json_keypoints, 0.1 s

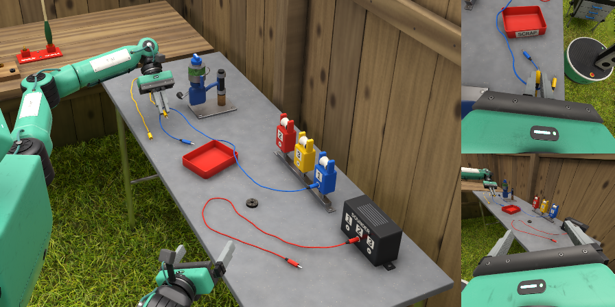R 537 -37 210, 31 95 -7, 89 -26 37, 110. L 344 738 82, 32 -66 -68, -91 -42 -2, 10. Base. Camera 633 -1029 1153, -3 82 -57, 100 4 0
{"right": {"points": [499.9, -150.7, 218.5, 478.6, -20.0, 185.5, 594.4, -53.6, 234.0]}, "left": {"points": [305.1, 817.1, 162.9, 329.9, 731.2, 81.5, 357.5, 744.1, 82.0]}, "base": [0.0, 0.0, 0.000]}

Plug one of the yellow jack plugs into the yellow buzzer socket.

{"right": {"points": [500.0, -150.7, 218.2, 478.8, -20.0, 185.3, 594.6, -53.6, 233.9]}, "left": {"points": [314.7, 808.8, 167.3, 351.5, 725.3, 88.8, 369.0, 735.0, 89.2]}, "base": [0.2, 0.1, 0.000]}
